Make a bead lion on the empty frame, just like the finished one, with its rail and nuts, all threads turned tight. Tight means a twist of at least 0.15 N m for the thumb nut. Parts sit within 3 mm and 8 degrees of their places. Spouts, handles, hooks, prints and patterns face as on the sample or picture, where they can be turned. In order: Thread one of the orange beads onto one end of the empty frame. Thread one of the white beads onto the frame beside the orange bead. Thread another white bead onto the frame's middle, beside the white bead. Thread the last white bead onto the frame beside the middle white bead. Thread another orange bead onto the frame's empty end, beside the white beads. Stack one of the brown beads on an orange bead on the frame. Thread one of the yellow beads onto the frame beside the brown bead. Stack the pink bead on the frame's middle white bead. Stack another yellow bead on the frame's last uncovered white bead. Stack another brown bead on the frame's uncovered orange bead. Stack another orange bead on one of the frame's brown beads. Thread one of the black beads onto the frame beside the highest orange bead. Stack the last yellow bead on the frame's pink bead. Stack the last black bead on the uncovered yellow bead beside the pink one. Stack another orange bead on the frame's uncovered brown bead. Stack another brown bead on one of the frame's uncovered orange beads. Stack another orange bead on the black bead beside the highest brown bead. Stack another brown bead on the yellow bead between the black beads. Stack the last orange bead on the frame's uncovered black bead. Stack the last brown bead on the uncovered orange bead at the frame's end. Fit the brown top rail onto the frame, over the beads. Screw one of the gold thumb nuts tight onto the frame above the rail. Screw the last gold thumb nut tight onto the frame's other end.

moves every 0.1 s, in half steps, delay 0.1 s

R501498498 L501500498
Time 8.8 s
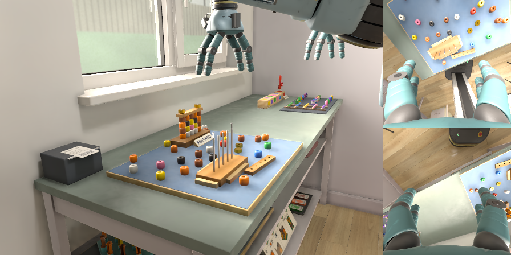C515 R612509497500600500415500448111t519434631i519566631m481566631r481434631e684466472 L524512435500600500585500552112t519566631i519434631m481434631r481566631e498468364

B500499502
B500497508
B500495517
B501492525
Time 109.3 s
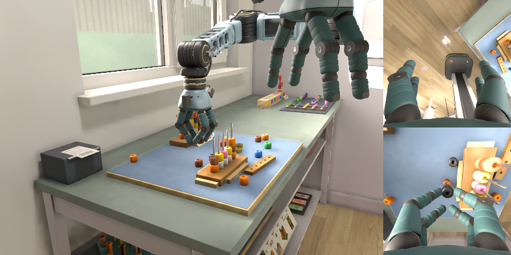C515 R507557440499600500585501447017t519484630i519518631m481510628r481490628e547484502 L543512347500600500476500597112t519566631i519434631m481434631r481566631e603468301

R580438472e508468508
R566452477
R551468483
R536480489
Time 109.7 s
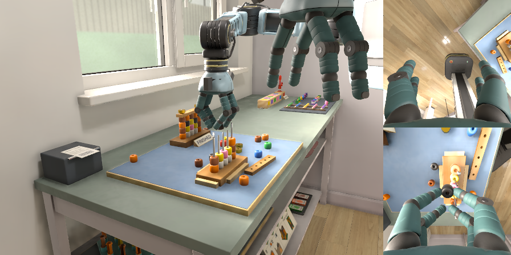C515 R519547436499600500585501447017t519484630i519518631m481510628r481490628e549479505 L543512347500600500476500597112t519566631i519434631m481434631r481566631e603468301

R525490492
R516494496
hold
hold
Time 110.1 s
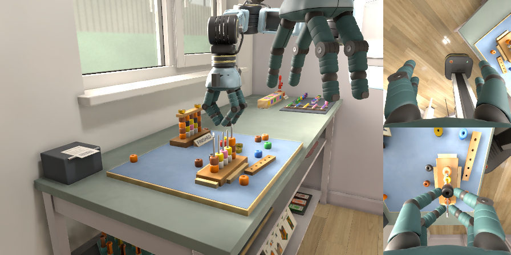C515 R523545434500600500585500447017t519484630i519518631m481510628r481490628e550478505 L543512347500600500477500597112t519566631i519434631m481434631r481566631e603468301

R502498500
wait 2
R502510501
R501520504
R501528504
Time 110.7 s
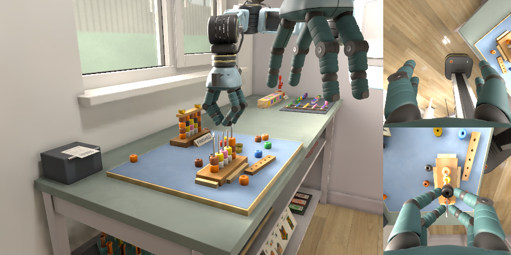C515 R523546434500600500585500447017t519484630i519518631m481510628r481490628e550478505 L543512347500600500477500597112t519566631i519434631m481434631r481566631e603468301

R500534502
R502546500
R502558500t500504499i500494498
R502558500t500501500i500498500
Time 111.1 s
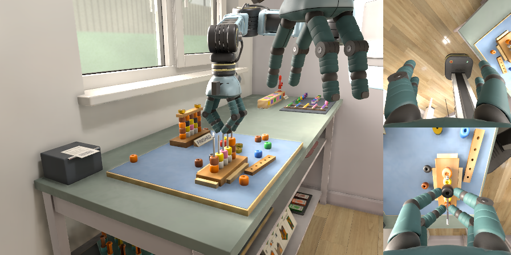C515 R523553434500600500585500447017t519484630i519518631m481510628r481490628e549481504 L543512347500600500476500597112t519566631i519434631m481434631r481566631e603468301

R502546501t500499500i500501500m500501500r500499500
R502528501t500497500i500503500m500503500r500497500
Rt500495500i500505500m500506501r500494501
Rt500492500i500508500m500511502r500489502
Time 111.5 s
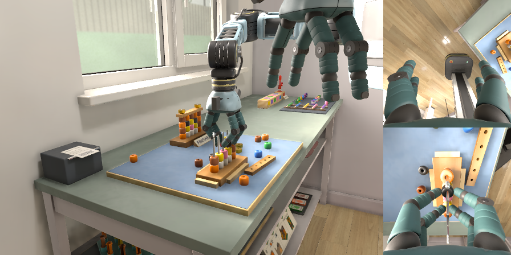C515 R523560434500600500585500447022t519482631i519520631m481511628r481489628e548484504 L543512347500600500477500597112t519566631i519434631m481434631r481566631e603468301

Rt500494500i500504500m500511502r500489502
Rm500509502r500491502
Rm500506501r500494501
R502486501
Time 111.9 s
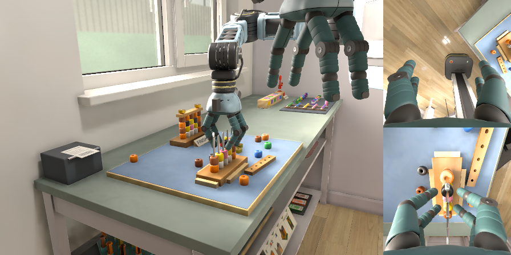C515 R523560434500600500585500447033t519475631i519525631m481522631r481478631e548484504 L543512347500600500476500597112t519566631i519434631m481434631r481566631e603468301

R503464503
R503432512497498503500
R504404526493500506500m500501500r500499500
R507402552488500509500
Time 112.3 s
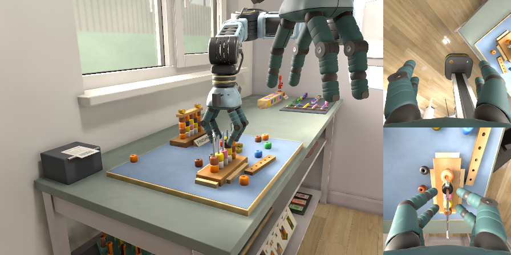C515 R523555435500600500585500447033t519475631i519525631m481524631r481476631e549482505 L542512347500600500476500597112t519566631i519434631m481434631r481566631e603468301

R511426586481500513500
R515468612473500515500
R516510624469500518500
R517542626469500518500
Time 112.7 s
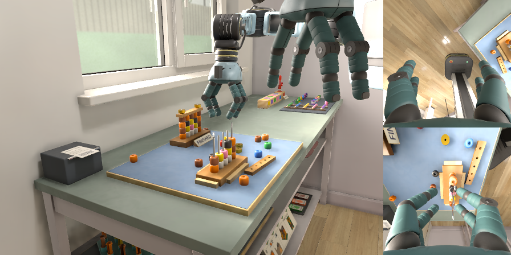C515 R525542449491599486585500447033t519475631i519525631m481525631r481475631e568483527 L543512347500600500476500597112t519566631i519434631m481434631r481566631e603468301

R516560622472500519500
R515568620474500519500
R517572617474500519500e651536537
R518570613474500519500
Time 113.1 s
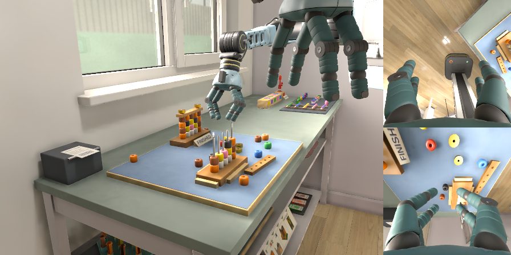C515 R526552470481593469585500448033t519475631i519525631m481525631r481475631e595491539 L543512348500600500476500597112t519566631i519434631m481434631r481566631e603468301

R516566605475502516500
R514556589479502514500
R509542570484500512500
R507528546490500509500
